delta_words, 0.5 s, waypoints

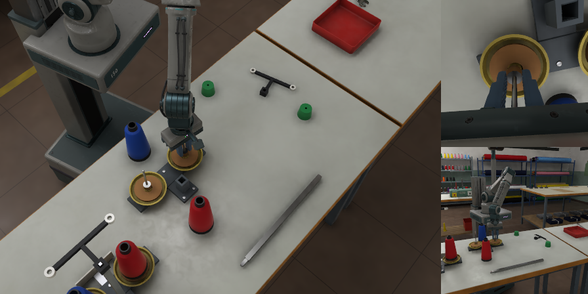R -100 1197 708, 0 100 0, -78 0 -63, 21. Base. Camera 1264, 0 86 51, 100 0 0

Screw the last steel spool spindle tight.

R left 1 up 2 near 1 ccw 29 open 15
